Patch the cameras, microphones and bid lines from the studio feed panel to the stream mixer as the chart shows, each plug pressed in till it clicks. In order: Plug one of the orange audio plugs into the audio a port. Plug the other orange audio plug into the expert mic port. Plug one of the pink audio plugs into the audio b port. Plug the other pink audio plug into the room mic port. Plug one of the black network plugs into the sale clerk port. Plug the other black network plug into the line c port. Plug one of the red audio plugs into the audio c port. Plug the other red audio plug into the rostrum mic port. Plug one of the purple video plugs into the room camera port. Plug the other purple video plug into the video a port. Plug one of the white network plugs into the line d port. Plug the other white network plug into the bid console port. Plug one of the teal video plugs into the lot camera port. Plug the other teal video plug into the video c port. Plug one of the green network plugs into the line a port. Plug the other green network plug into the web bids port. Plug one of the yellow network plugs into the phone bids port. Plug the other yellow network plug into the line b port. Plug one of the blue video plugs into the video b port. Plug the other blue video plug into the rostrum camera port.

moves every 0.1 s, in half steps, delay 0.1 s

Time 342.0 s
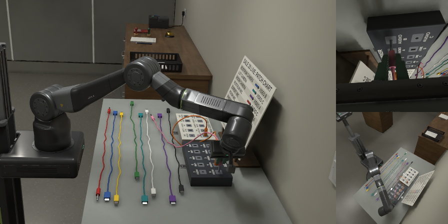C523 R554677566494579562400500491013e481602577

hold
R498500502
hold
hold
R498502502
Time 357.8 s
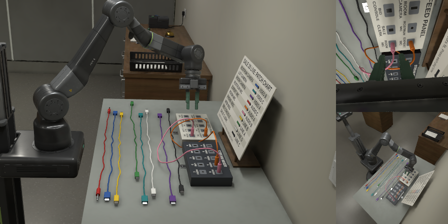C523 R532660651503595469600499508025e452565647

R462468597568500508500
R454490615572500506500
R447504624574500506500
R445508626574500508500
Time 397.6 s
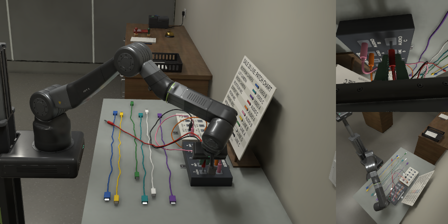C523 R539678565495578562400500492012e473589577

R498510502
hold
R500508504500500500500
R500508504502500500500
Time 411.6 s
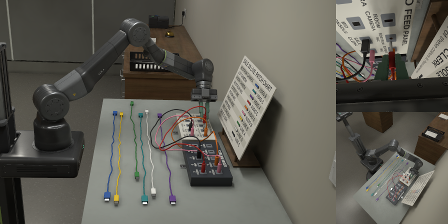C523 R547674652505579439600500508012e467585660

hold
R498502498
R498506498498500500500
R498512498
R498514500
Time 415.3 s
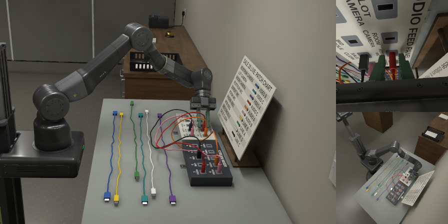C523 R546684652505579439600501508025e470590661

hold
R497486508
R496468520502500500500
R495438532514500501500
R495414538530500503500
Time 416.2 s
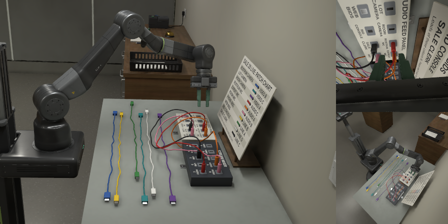C523 R544661663503594466600500509025e461575655

R422470550570502508500
R403492552574500508500
R393504553576500506500
R389508553576500506500
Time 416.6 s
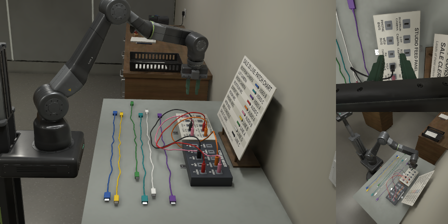C523 R529653674498599516600500509029e447560643

R396514547572500508500
R406520542566500508500
R423534536554502507500
R439546527540500505500
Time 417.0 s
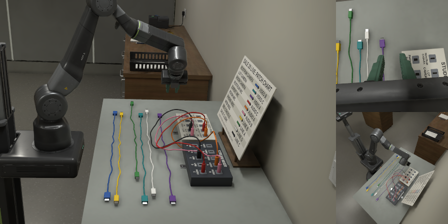C523 R508656685495577563600500509029e438553633

R460564519526500504500
R477578514514500503500
R489584509506500501500
R494582505
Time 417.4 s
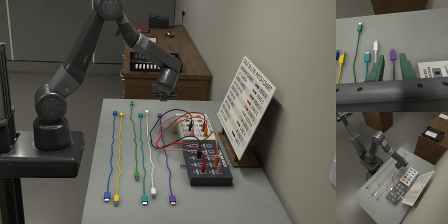C523 R499669690493563578600500508029e446557634

R496564502
R496540502
R498516500
hold
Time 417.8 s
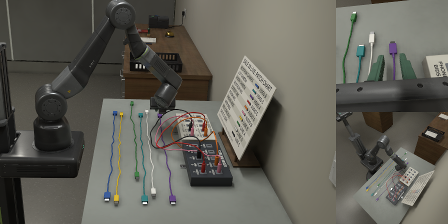C523 R498683691493562578600500508029e456564637

R498500498
hold
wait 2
R497500506
R497502514
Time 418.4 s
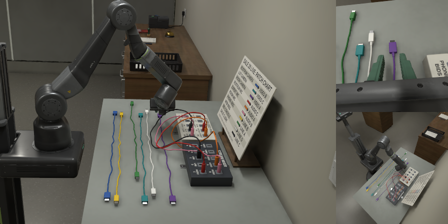C523 R498684691494562578600500508029e456565637

R496506526
R495508532
R498508528502500500500
R498504518
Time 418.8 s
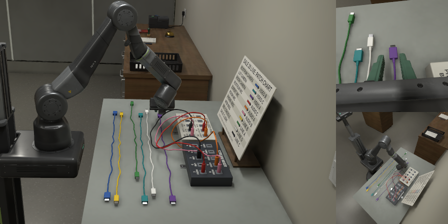C523 R498685697493562578600500508029e457566640

hold
hold
hold
R498500500
R498504502
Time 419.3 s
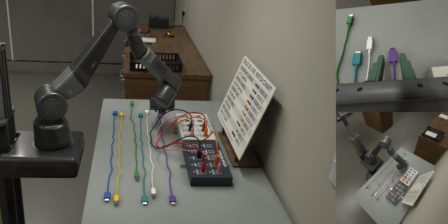C523 R498686699493561579600500508029e457567641

R498506504
R497508506
R497508506
R497508506
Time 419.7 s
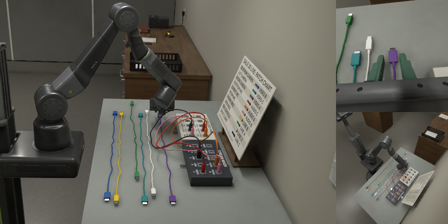C523 R498687700493561579600500508029e458568642

R498508504
R498508504
R497508506
R497508506
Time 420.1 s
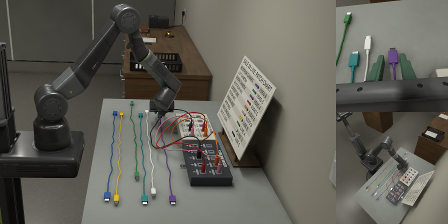C523 R498690701493561579600500508029e460569643

R497508506
R500508504
R500506504
R497506506
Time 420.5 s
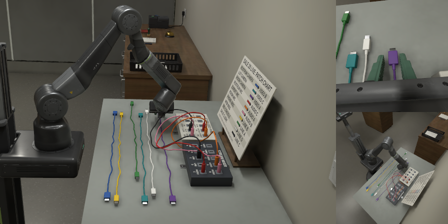C523 R498692702493561579600500508029e461571645

R496508506
R497510506
R498508504
R498506504
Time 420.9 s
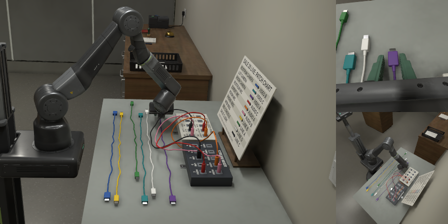C523 R497694704493561579600500508029e462572646

R498504502
hold
hold
hold
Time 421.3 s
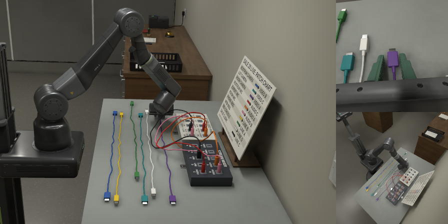C523 R497695705493561579600500508029e463573647

R498498498500500500471
hold
hold
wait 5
R498484500
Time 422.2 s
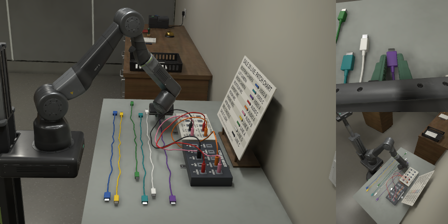C523 R497695705493561579600500508020e462573647

R500468498498500500500
R507444493492498499500
R515424483484498499500
R531410470470500497500
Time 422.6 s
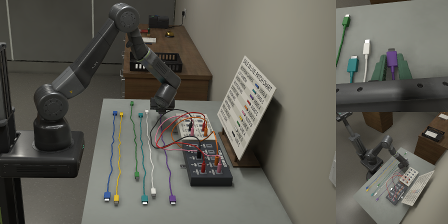C523 R499686704493565576600500509020e458569645

R546408460458500496500
R558416451448500496500
R565432445442500493500
R573454440436500493500
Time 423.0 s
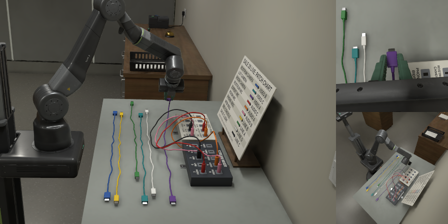C523 R509668694494585552600501509020e444558643

R578472434430500492500
R584484431426500492500
R584486429424500492500
R584486429426500492500
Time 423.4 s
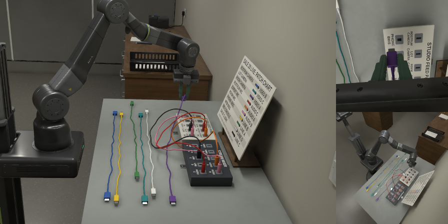C523 R526662680499600503600501509020e447562649

R580486431428500492500
R567500441436500495500
R552518454446500495500
R531542470460500497500
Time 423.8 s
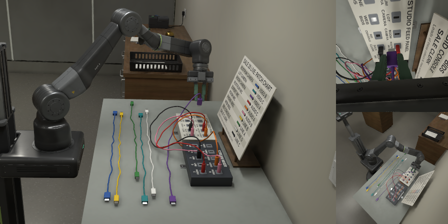C523 R542661667503590456600501508020e459576659

R513560485472500498500
R503568494482498498500
R498566500490498499500
R498548500496500500500
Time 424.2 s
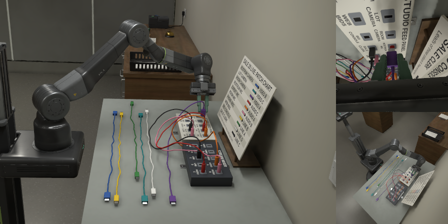C523 R546673665504580440600501508020e466588665

R498530498
R498514496500500500500
hold
hold
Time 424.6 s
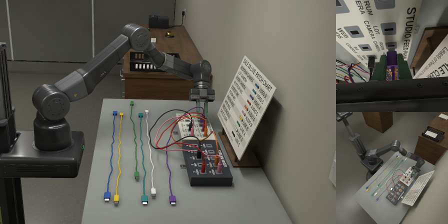C523 R546679665505579439600501508020e468592667

R498504498
R498508498500500498500
R496514498
R496516498
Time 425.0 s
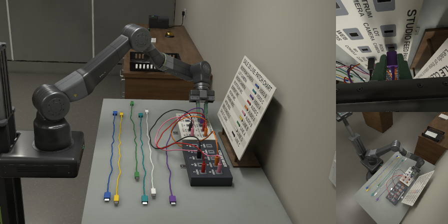C523 R546681665505579439600500508020e468592667

R498516498
R498518496
R498520496
R498520496
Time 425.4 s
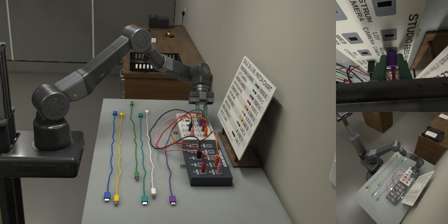C523 R545683665506578438600499508020e469594668

hold
hold
R498506498
R498502498502500500512
R498500498
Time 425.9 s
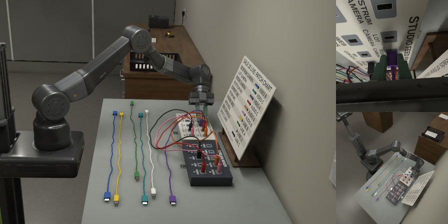C523 R545684665505578438600500508020e469594668

hold
hold
hold
R498498498502500500500
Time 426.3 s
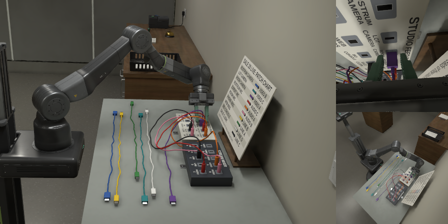C523 R545684665505579438600500508032e469594668

hold
hold
R497484508
R496468520502500500500
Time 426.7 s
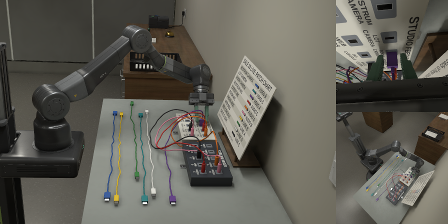C523 R545684665505579439600500508032e469594668

R495440532514500501500
R495418536530500503500
R493398534544498504500
R492396525550494506497
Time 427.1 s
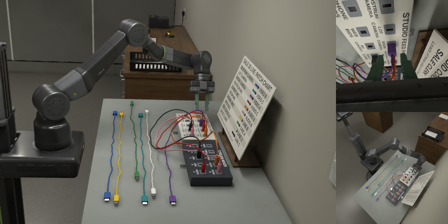C523 R545670672504587451600500509032e465587666

R490410505550482506500
R486436481544468508500
R480464448535452509500
R476488426527440510500
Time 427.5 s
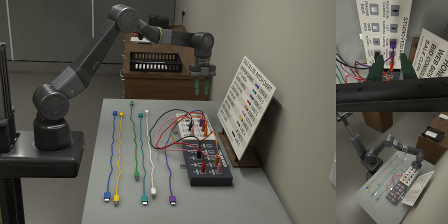C523 R542653672504599484596500527029e457571654

R471500411523434512500
R468502409521430516500
R468502407519430518500
R468504405516430519500
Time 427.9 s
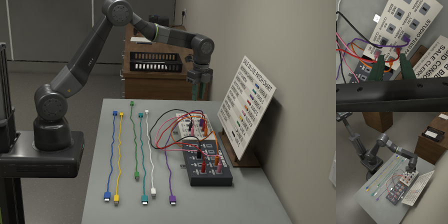C523 R536653653497600502572500570029e452562639

R466504403512430521500
R464502403510430523500
R464502403508430525500
R464502401504430524500
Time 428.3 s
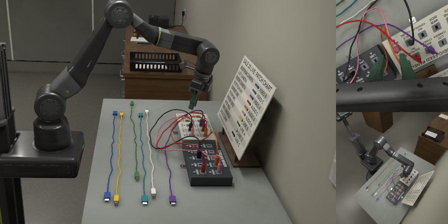C523 R529654632479598506527499596029e455562629

R466504399500428526500
R467502395496428526500
R469502395492430525500
R469502393488430523500
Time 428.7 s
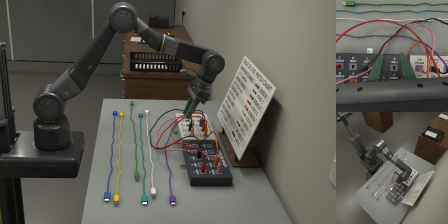C523 R522654610462592491475499597029e459565623

R471502393486428521500
R473500393484428521500
R475500393480428518500
R479500392477428516500
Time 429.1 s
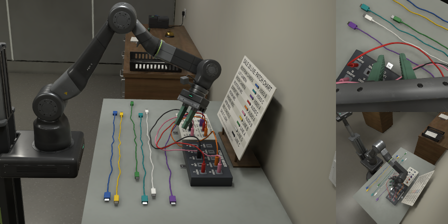C523 R516655587460583462430499571029e459564620

R481498392475430512500
R483500396475430510500
R486504404475434506500
R489514415478440502500
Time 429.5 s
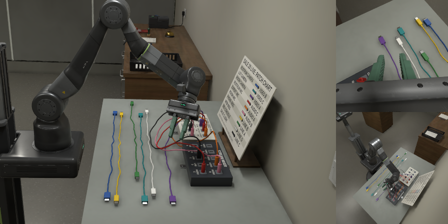C523 R512656564480571433404499528029e453560616

R494530431482450500500
R496546450486462499500
R499564468492476499500
R500574480496486498500
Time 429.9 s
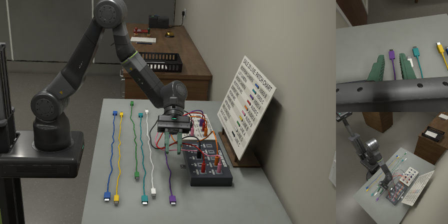C523 R511664550503563422400499496029e450558609

R499580488
R499580494
R498562496
R500538498
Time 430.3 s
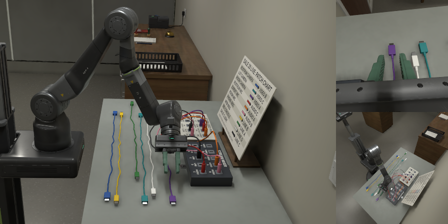C523 R511681547506562422400500492029e460566604

R498516500
hold
R498498502
hold
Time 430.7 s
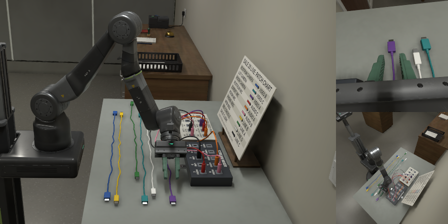C523 R511684547507562422400500492029e464569603

hold
hold
R500498502
R500498504
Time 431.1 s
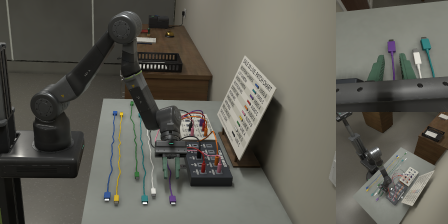C523 R511684547507562422400500492029e463569603

hold
hold
hold
R499500494
R499502486500498500500
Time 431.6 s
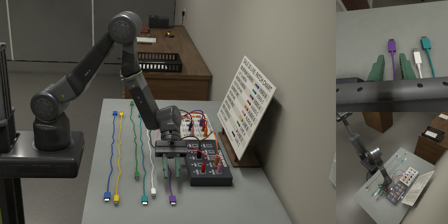C523 R511684547507562422400500492029e464569603

R498506472
R499508464498498500500
R501506468
R500504480
